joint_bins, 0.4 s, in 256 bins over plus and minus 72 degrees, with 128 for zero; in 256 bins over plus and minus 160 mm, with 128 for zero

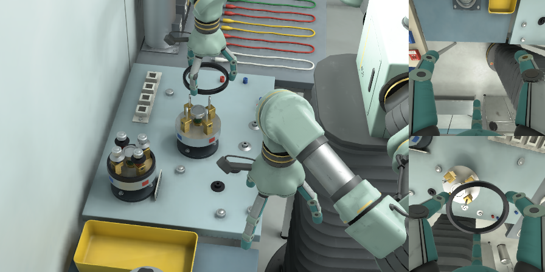R joints 103 33 -101 107 -111 100 -24, 471 -132 194, 0 0 -100, -41 -91 0, 112, tips 0 -62 147, 56 32 147, -56 32 147. L joints 126 78 -95 119 -128 149 -79, 329 413 329, 0 0 -100, 45 -89 0, 142, tips 0 82 147, 71 -41 147, -71 -41 147. Torso joints 385. Base. Camera 429 1178 1266, 2 -71 -70, -100 -5 2

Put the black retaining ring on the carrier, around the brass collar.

123 118 128 120 126 125 131 175 128 128 128 128 128 128 128 127 128 128 128 128 128 128 128 128 255 128 128 128 128 128 128 128 128 128 128 128 128 128
